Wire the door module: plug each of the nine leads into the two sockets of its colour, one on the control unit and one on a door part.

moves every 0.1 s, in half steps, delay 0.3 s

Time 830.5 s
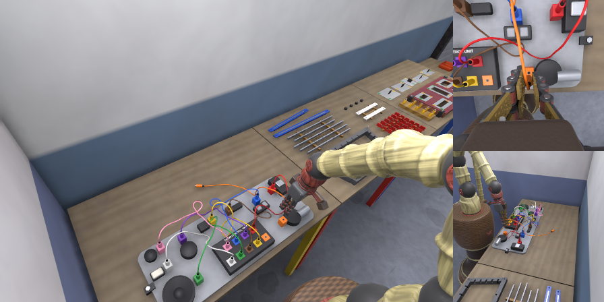C545 R572701382490599514581500559013e596557302

R500522503488500491500
R502520499
R500522497499500498500
R500520497
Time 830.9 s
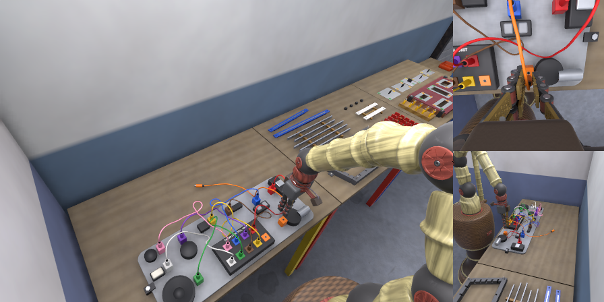C545 R572705384497600504580499559013e593559312

R502516499
R503514500
R503514500
R503518498
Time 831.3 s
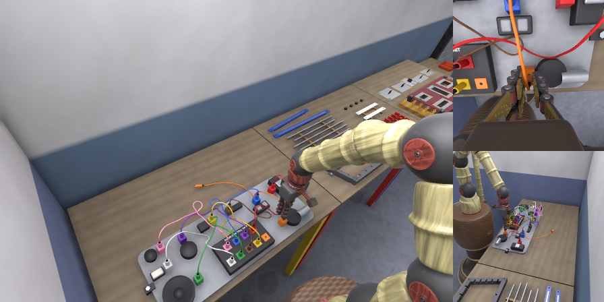C545 R571711384500600501581499559013e591561317

R503522498
R503524498
R503520498
R503518498
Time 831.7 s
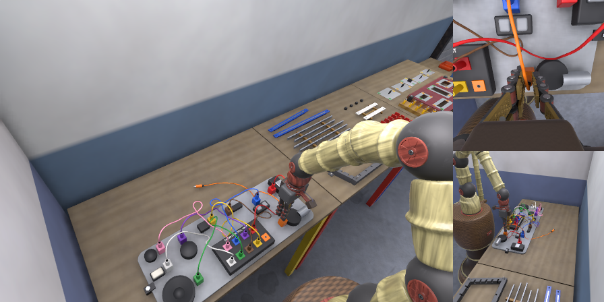C545 R571713384500600501581499559013e590562320

hold
hold
R502508499
R500500500501500502510
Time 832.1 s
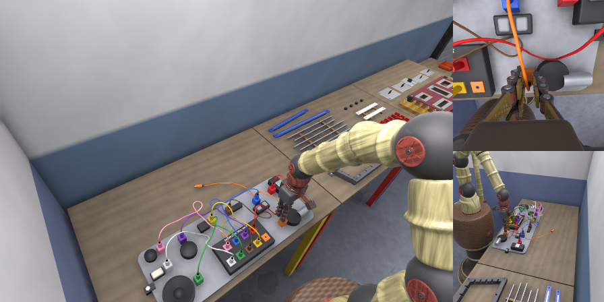C545 R571714384500600501581499559013e590563321

R501498502
hold
hold
R502498499
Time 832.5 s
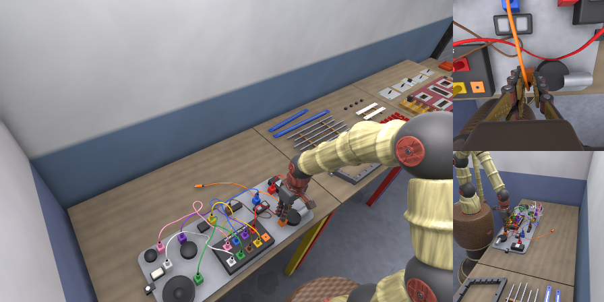C545 R571714384500600501581500559013e590563321

hold
R502496496
R507494492508500504500
R512490486515500509500
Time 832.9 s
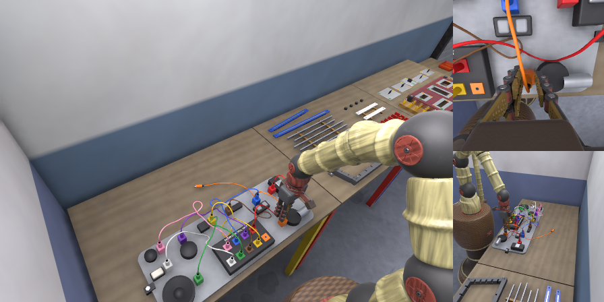C545 R571714384500600501581500559023e590563321

R514474476521500517500
R517454474526500520500
R516424478522502516500
R504404489510506510505
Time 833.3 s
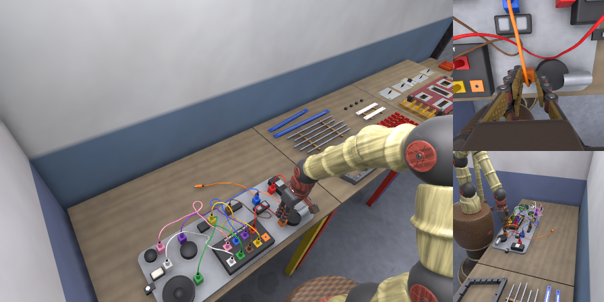C545 R573713382495599509581499559023e592561316

R475408514498522507500
R447426536488540507500
R422452556482556509500
R407474566480566510500
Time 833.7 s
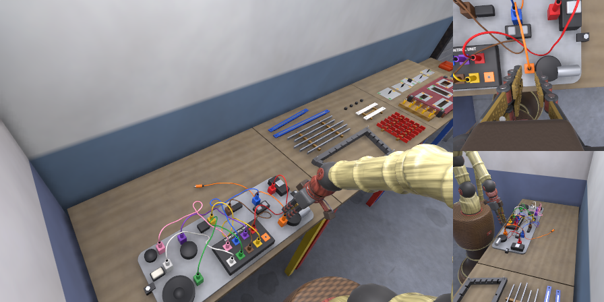C545 R574696379485596522583500555023e598556292

R399488566480572510500
R398490565482574509500
R400492563483574508500
R398494565483574508500
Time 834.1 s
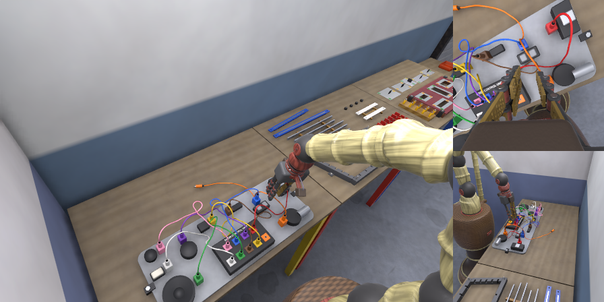C545 R556688391487598516598510515028e595555300

R399500566485574507500
R399506566485574507500
R401516565487574505500
R404526565487572503500
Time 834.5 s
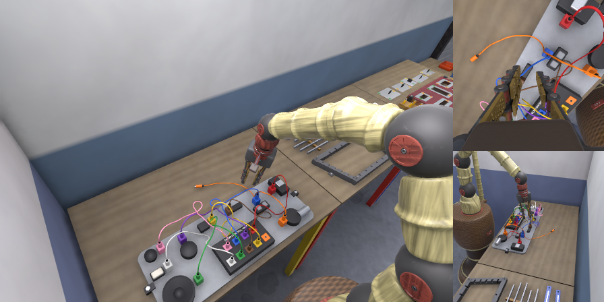C545 R531687407491599508587512453028e580560323

R410542560487568503500
R418558554488562501500
R433578545493550501500
R450588534496538501500
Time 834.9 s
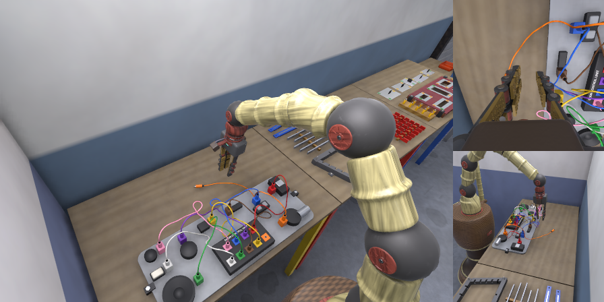C545 R512692419492600503556506417028e569569337

R471576518498524501500
R487554510498512501500
R498526501
Re493506513
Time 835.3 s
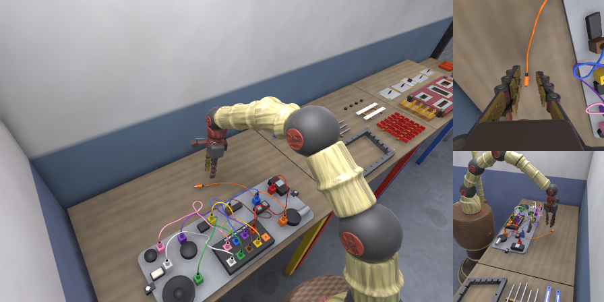C545 R499709428494600498525500403028e556584352

hold
R503498500
R502500499
R496506498500502500500
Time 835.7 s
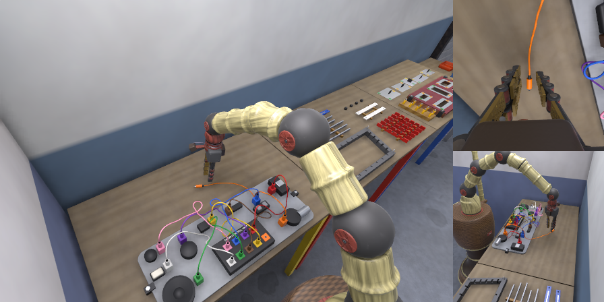C545 R498714428493600498522500402028e553588355

R489512496
R478524492502504499500
R470534491502506499500
R470536491501506502500
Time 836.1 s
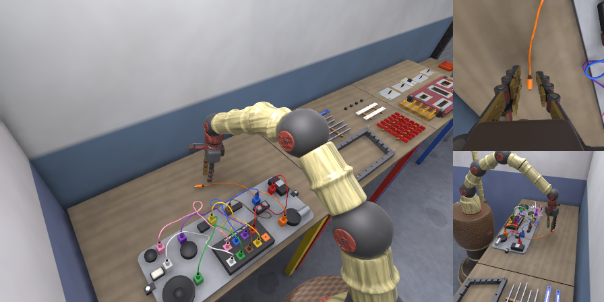C545 R497715428493600498521500402028e553588355

R477534493501504502500
R488528494
R496522498500502500500
R500514500
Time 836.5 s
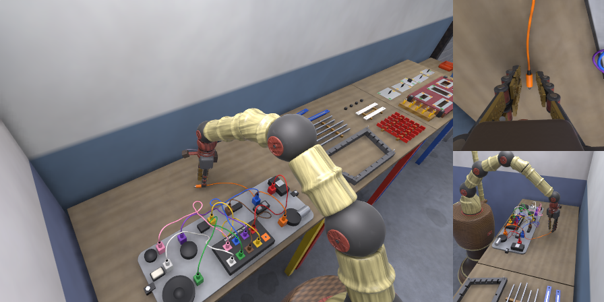C545 R490723426494600499517500402028e548593357

R502508499
R503502498
hold
R503502498
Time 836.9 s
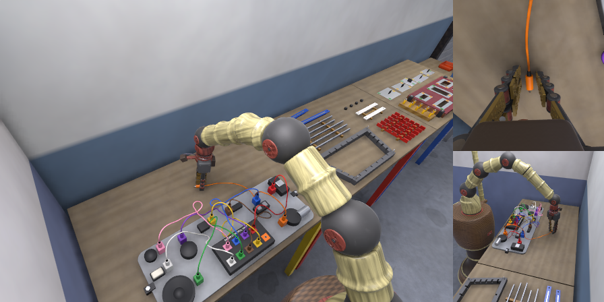C545 R489728426494600499516500401028e546597358

R503502498500500500484
hold
hold
hold
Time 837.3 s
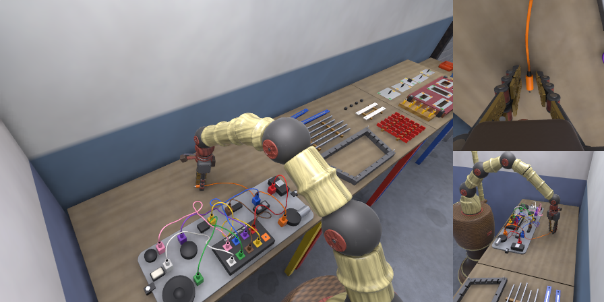C545 R489728426494600500516501401028e546597358

hold
R503500495498500501500
hold
hold
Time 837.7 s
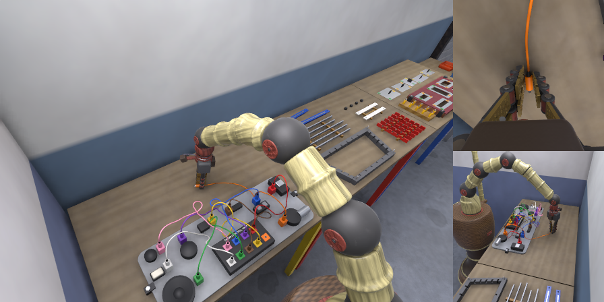C545 R489728427494600500516501401013e546597358

R505486496
R503466495500496500500
R505430493501486502500
R509402488504472502500
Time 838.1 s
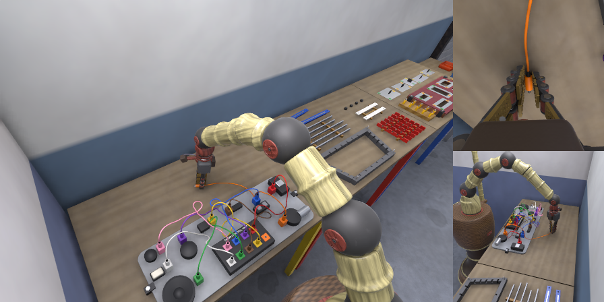C545 R489728426494600500516501401013e546597358

R515396480508452501500
R517408474513432500500
R521434471516420500500
R521456471517414499500
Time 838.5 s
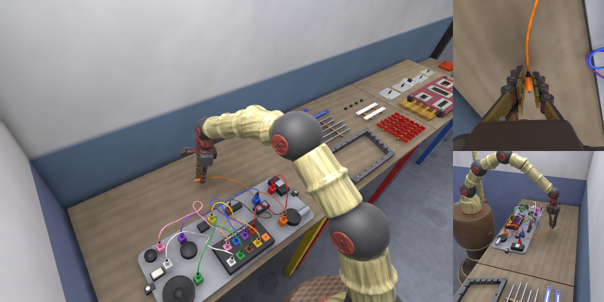C545 R490713425493600502531504405013e549589353

R521478471518412496500
R521490471519412492500
R521498468519412492500
R521506468519412492500
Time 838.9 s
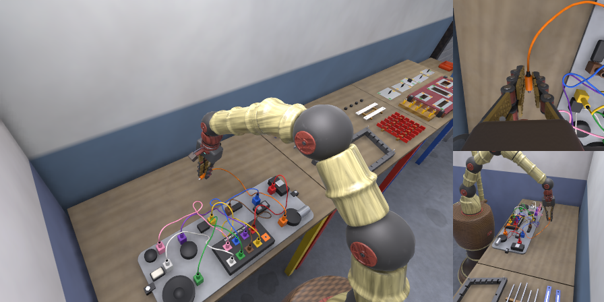C545 R494701418489599509580514441013e556577342

R522520470523414490500
R522538470521416488500
R516562472519424488500
R514580479517438489500
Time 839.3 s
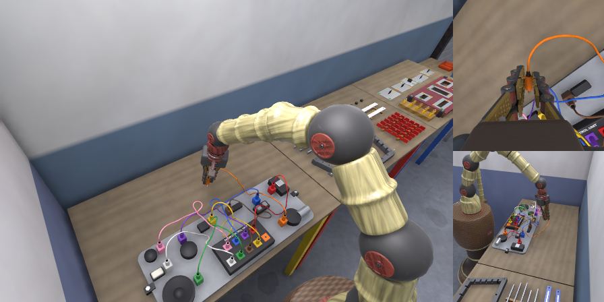C545 R498702412486598516599513505013e561571335

R512574486512460493500
R507550492506480498500
R505522496503492500500
hold
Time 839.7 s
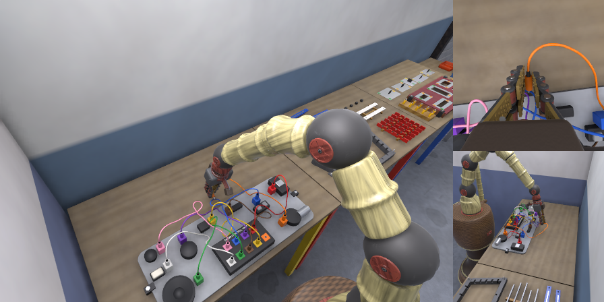C545 R501717407484596522584501554013e560573335

hold
hold
hold
R512498506
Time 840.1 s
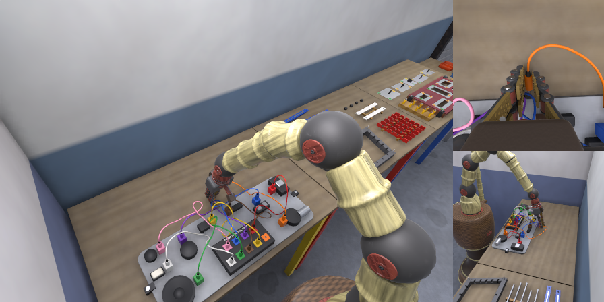C545 R502722406483596523581500559013e558576336

R523498513
R539500520
R547502524
R547506521
